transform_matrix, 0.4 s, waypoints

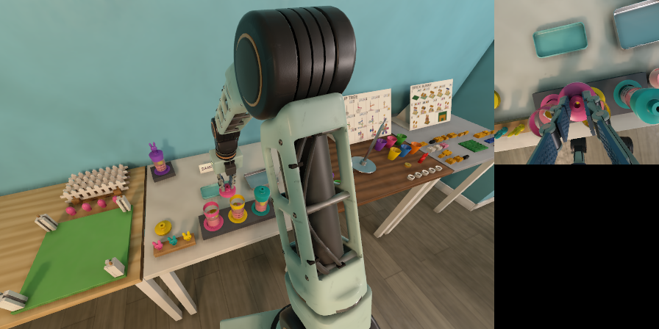R 515 120 185, 16 4 -99, 25 -97 0, 22. Base. Camera 3 122 739, 74 -12 -66, -16 -99 0
matrix: 0.954 0.249 0.165 0.515 0.246 -0.968 0.039 0.120 0.169 0.003 -0.986 0.185; gripper: 0.022
base: 0.000 0.000 0.000

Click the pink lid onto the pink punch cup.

matrix: 0.935 0.318 0.157 0.469 0.314 -0.948 0.050 0.183 0.165 0.003 -0.986 0.188; gripper: 0.012
base: 0.001 0.000 0.001
